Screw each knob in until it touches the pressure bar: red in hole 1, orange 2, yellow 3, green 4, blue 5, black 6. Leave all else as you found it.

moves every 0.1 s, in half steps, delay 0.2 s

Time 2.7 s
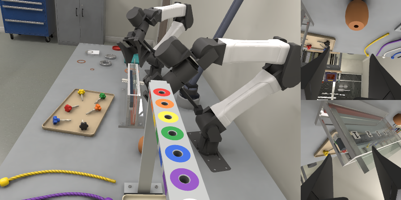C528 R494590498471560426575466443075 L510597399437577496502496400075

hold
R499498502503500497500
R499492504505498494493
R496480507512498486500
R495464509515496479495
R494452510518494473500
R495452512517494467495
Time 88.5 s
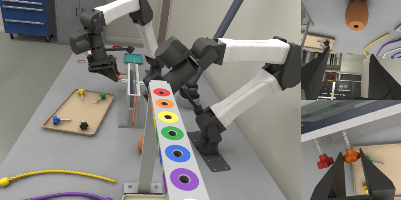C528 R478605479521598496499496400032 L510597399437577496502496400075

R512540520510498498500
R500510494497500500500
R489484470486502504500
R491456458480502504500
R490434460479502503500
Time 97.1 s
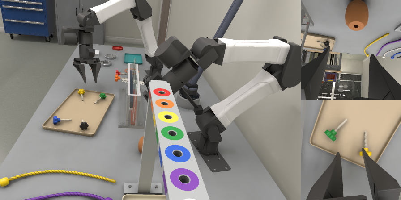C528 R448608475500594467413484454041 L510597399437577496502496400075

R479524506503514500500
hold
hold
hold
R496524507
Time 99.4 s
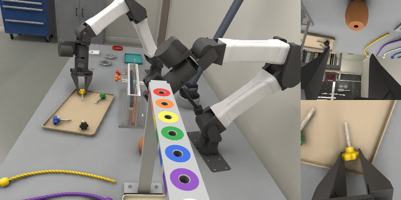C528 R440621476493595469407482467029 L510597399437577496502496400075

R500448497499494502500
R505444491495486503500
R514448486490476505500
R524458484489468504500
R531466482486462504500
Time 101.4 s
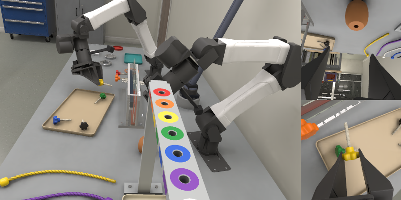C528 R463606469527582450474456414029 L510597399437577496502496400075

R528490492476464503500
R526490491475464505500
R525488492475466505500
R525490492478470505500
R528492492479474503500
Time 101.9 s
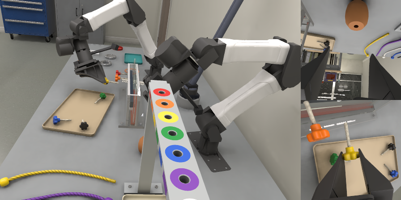C528 R469604468538574445501440420029 L510597399437577496502496400075

R532496490484482500500
R536498491491488498500
R535500496495494496500
R527496496
R517488496
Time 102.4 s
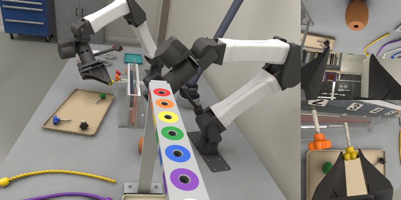C528 R475604466545569443513432428029 L510597399437577496502496400075

hold
hold
hold
R505482494494500500500
R504478493
R505478491
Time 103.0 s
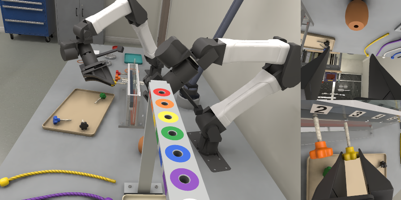C528 R477604466545569443513432428029 L510597399437577496502496400075

R505478491
R508480494
R511482496496500499500
R516484500497498497500
R517488501498498496500
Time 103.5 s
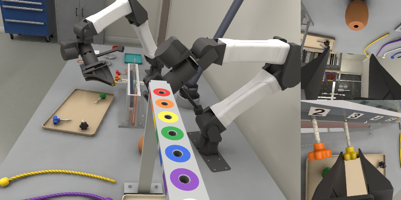C528 R477603466545569443513432428029 L510597399437577496502496400075

R516490500
hold
R514490502
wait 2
R516492503
R515494505
R516496506500498494500
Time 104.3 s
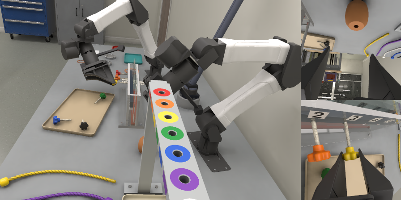C528 R478602466545568443514431429029 L510597399437577496502496400075

R518494507
hold
hold
R500500500500500500500
hold
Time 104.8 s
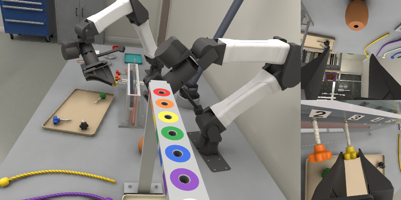C528 R478603466545568443514431429029 L510597399437577496502496400075

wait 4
R504492501
R506488502500498497500
R507486504
R510484503500498497500
R509482505
hold
hold
R512488505511500496500
R513490503525500495500
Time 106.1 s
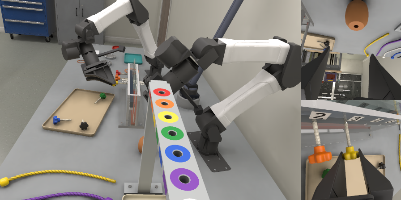C528 R478603466545568443514431429029 L510597399437577496502496400075

R516494503535500496500
R517496501538500493500
R519496503536500494500
R519494503536500494500
R519494503536500494500
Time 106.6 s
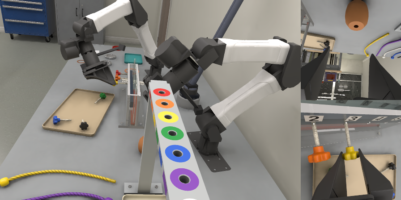C528 R478604466544579457513447416029 L510597399437577496502496400075

R514496502534502494500
R495500496519502503500
R477506491505502510500
R473506488498502512500
hold
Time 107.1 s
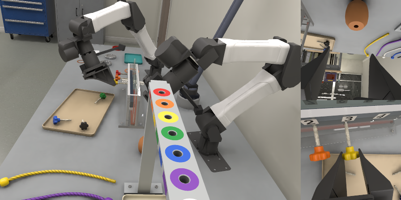C528 R478604466542587474513466407029 L510597399437577496502496400075

R478504486
hold
hold
R489500491498500506511
R500496497499500502500
R498496499505504504500
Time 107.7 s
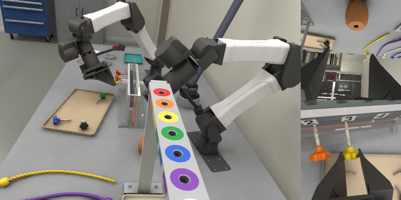C528 R477605467542587475513467406030 L510597399437577496502496400075

R500498497510510506500
R501498498518516513500
R504494495524522518500
R504490495526524522500
R503490497523526522500
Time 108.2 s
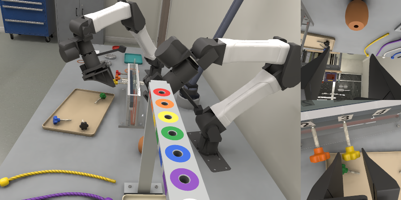C528 R478605466538590479508474404040 L510597399437577496502496400075

R498490499517522520500
R498490499513518516500
R498492499507510511500
hold
hold
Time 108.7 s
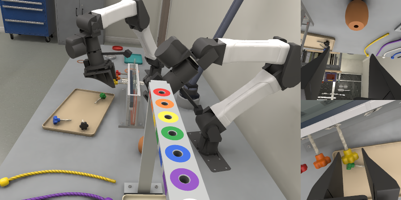C528 R478604466522597490492492401040 L510597399437577496502496400075

hold
R510496516506500500492
R515506531513500498500
R517530541518498497500
R521554547522496495500
R517554538518498497500
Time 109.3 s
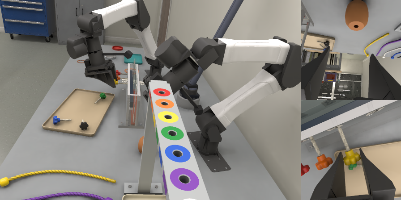C528 R478605467522597492491494401032 L510597399437577496502496400075

R510534522510500498500
R498506496496500502500
R488478471485500505500
R485448459479500506500
R488422456478500505500
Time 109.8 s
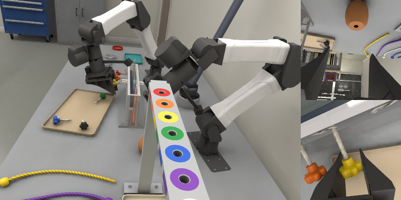C528 R478612466521597491490492401032 L510597399437577496502496400075

R489424467482500503500
R494444479486502501500
R506480502500500497500
R518510528512498495500
R519538540520498496500
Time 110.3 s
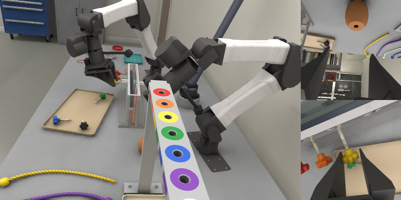C528 R478604466521597491491492401032 L510597399437577496502496400075

R518562544522498495500
R514558539517498496500
R507538522510500498500
R498506496499500502500
R484476473486502504500
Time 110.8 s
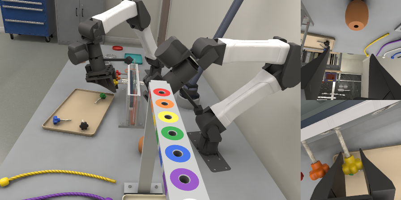C528 R479611467522597493491495401032 L510597399437577496502496400075

R481448458479502506500
R486428454478500505500
R487432466480502504500
R494450479487502502500
R507484504501500498500
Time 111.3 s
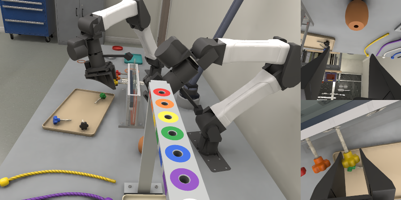C528 R478607465521597490491491401032 L510597399437577496502496400075

R517512530514500496500
R517540541520500496500
R518562547522498495500
R516560540518498497500
R509540521511500499500
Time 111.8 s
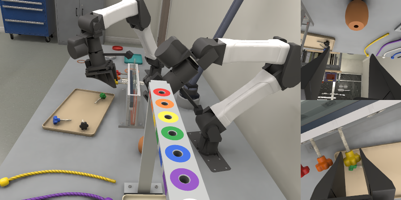C528 R479607467522597492491494401032 L510597399437577496502496400075

R498508496499500502500
R486480470486500504500
R484452454479500506500
R485430450478500505500
R487434463482502503500
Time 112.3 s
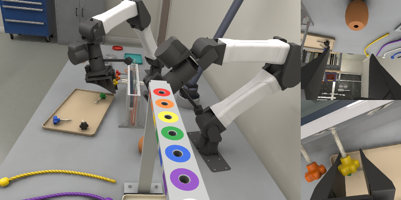C528 R478610465521597489491491401032 L510597399437577496502496400075

R492452475487502502500
R504482498500500500500
R515512523514498496500
R516540537520498496500
R519564545522498495500
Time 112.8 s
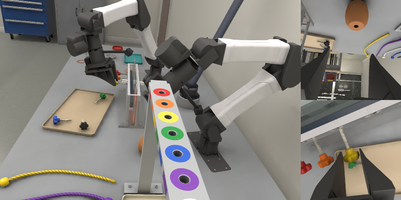C528 R479603466522597492491494401032 L510597399437577496502496400075

R517564536517498496500
R512544520510500498500
R498510493497500503500
R486482470485502505500
R484450457479502506500
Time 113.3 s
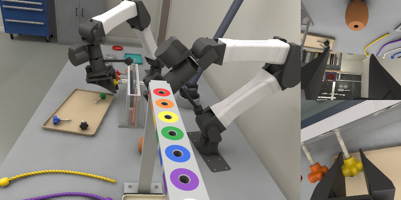C528 R480612467522597492491494401032 L510597399437577496502496400075

R486426454478502505500
R489426464480502504500
R494448479486500501500
R507480504500500500500
R521508528514498496500
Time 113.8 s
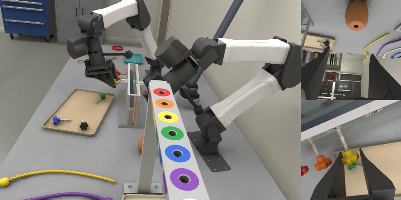C528 R478605465521597490491492401032 L510597399437577496502496400075

R517538541520498496500
R518560547520498496500
R519556537517498496500
R513534519508498499500
R497500495497500503500
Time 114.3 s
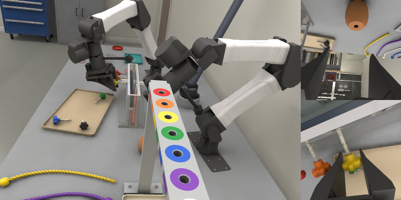C528 R479609467522597493491495401032 L510597399437577496502496400075

R486474470485502505500
R484444457478502505500
R486422454476500506500
R490424463480500504500
R491440474485502503500
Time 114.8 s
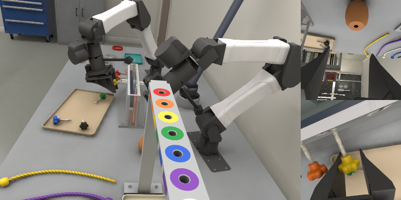C528 R479609465521597490490491401032 L510597399437577496502496400075

R494460474
R496474473
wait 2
R506500500498500499500
R514522527512500495500
R515546541520498496500
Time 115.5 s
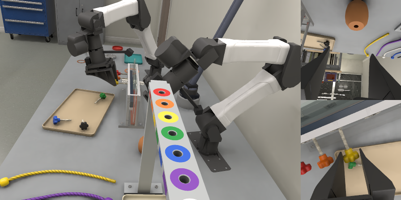C528 R478603466521597491491493401032 L510597399437577496502496400075

R519560545522498495500
R513554537517500496500
R507534519508500499500
R497506495497498503500
R482478472485500505500
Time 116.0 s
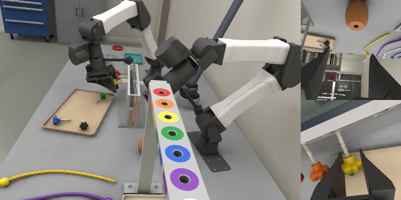C528 R479611467522597493491495401032 L510597399437577496502496400075

R484450457476500506500
R488432456476500506500
R489434467482502503500
R491444479487502502500
R503478500498500499500
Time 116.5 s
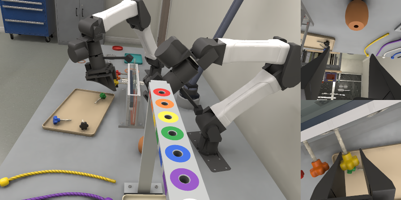C528 R479607466521597490491492401032 L510597399437577496502496400075

R514512527514498496500
R516538540520498496500
R514556546520498496500
R513556537517498496500
R509536521508498499500
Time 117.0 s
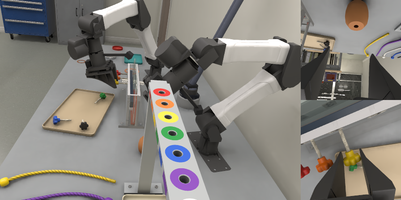C528 R479607467522597493491495401032 L510597399437577496502496400075

R498506493497500503500
R486482470485502505500
R483452459479502506500
R485430456478502505500
R489430464480500504500
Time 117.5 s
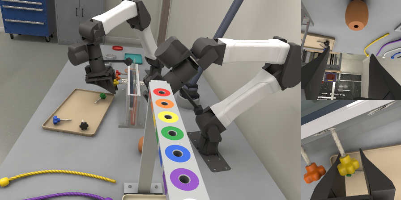C528 R479611465521597490491492401032 L510597399437577496502496400075

R494448479487500502500
R504482501500500500500
R516512527514498496500
R515540541520498496500
R515558544520498496500
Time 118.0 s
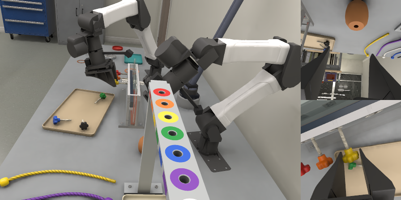C528 R479604467522597492491494401032 L510597399437577496502496400075

R516554537517498496500
R512536520511498499500
R497502495497500503500
R485478471485502505500
R484452457479502506500
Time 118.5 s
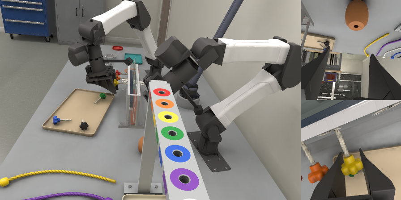C528 R479612467522597492491494401032 L510597399437577496502496400075

R488432456478500505500
R490432465480502504500
R496452480487502502500
R505482504500500500500
R516506527514500496500
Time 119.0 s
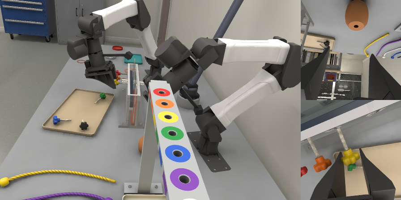C528 R478605466521597490491492401032 L510597399437577496502496400075

R517532541518498497500
R518552550522498495500
R515552541518498497500
R513534524511498499500
R500506500499500502500
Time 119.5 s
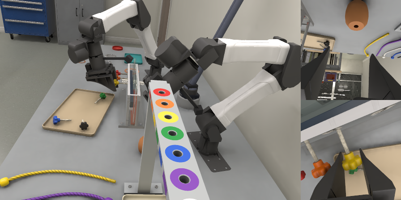C528 R479610467522597492491494401032 L510597399437577496502496400075

R488476477488500505500
R490450463480500504500
R490430460478500505500
R495434472482500503500
R499444483489500501500
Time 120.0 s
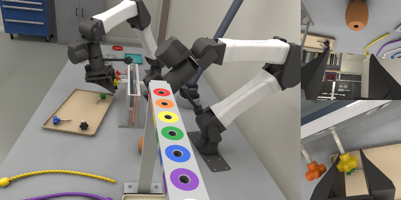C528 R478610465520597489490490401032 L510597399437577496502496400075

R510474506501500498500
R519506530514498496500
R519534542518498497500
R520550551522498495500
R517546541518498497500
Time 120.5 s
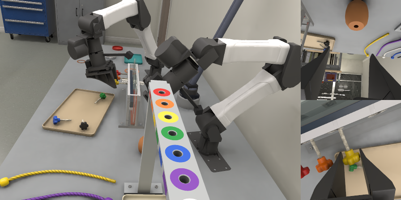C528 R479606467522597492491493401032 L510597399437577496502496400075

R513532524513498498500
R498502499499500502500
R490480475488500505500
R488452461480500504500
R488430458478500505500
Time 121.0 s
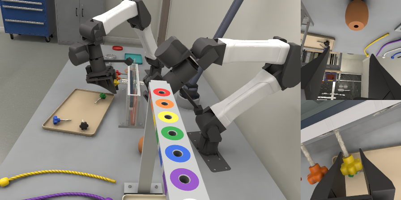C528 R479612466521597490490492401032 L510597399437577496502496400075

R496434468483500504500
R498448480487500502500
R498460477487500502500
hold
R498474475
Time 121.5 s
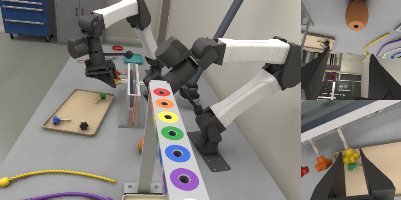C528 R478605466521597490491491401032 L510597399437577496502496400075

hold
R500482482489500501500
R509498505501500498500
R518516531514498496500
R519540545520498496500
R522556551524496494500
R520548538518496497500
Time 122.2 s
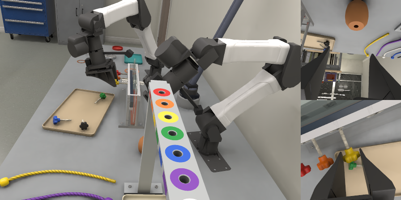C528 R479604466522597491491493401032 L510597399437577496502496400075

R510532525513498498500
R501504496499500502500
R491478471486500504500
R487454460480502504500
R489434457478502505500
